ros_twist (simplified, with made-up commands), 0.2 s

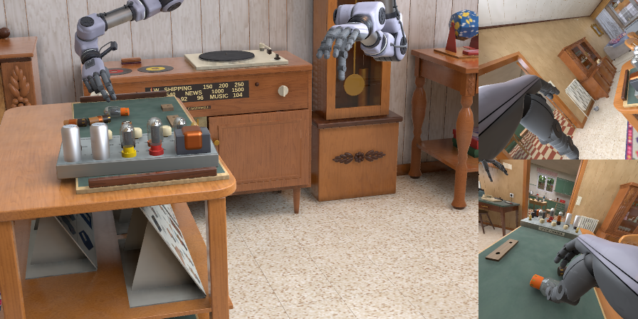R 389 -499 81, -6 45 -89, 82 52 21, 48, tips 15 15 124, 23 79 125, 5 79 125, -11 40 66, -27 38 59. L 455 281 250, 59 4 -80, -80 5 -59, 96, tips 15 12 123, 26 -105 124, 5 -106 125, -16 -106 122, -40 -102 103. Base. Camera 2042 997 573, -81 -50 -31, -52 85 -2

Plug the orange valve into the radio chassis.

right_twist: {linear: {x: 0.001, y: -0.001, z: -0.040}, angular: {x: 0.00, y: 0.00, z: 0.00}}
right_gripper: {position: 0.049}
right_thumb: {thumb_x: 0.000, thumb_y: 0.000, thumb_z: 0.000}
right_index: {index_x: 0.000, index_y: 0.000, index_z: 0.000}
right_middle: {middle_x: 0.000, middle_y: 0.000, middle_z: 0.000}
right_ring: {ring_x: 0.000, ring_y: 0.000, ring_z: 0.000}
right_little: {little_x: 0.000, little_y: 0.000, little_z: 0.000}
left_twist: {linear: {x: 0.000, y: 0.000, z: 0.000}, angular: {x: 0.00, y: 0.00, z: 0.00}}
left_gripper: {position: 0.096}
left_thumb: {thumb_x: 0.000, thumb_y: 0.000, thumb_z: 0.000}
left_index: {index_x: 0.000, index_y: 0.000, index_z: 0.000}
left_middle: {middle_x: 0.000, middle_y: 0.000, middle_z: 0.000}
left_ring: {ring_x: 0.000, ring_y: 0.000, ring_z: 0.000}
left_little: {little_x: 0.000, little_y: 0.000, little_z: 0.000}
cmd_vel: {linear: {x: 0.000, y: 0.000}, angular: {z: 0.00}}
